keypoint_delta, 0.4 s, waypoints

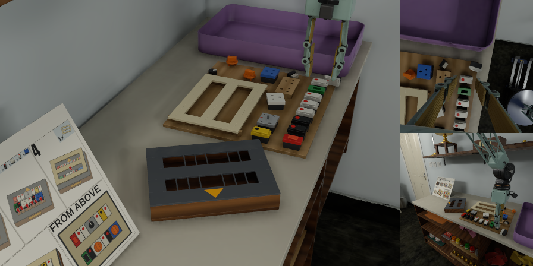R 336 681 1330, 0 100 0, 92 0 -39, 59. Base. Camera 758, -1 56 83, 100 1 0

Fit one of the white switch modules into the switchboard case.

R498520501501500499502499501 B500501500
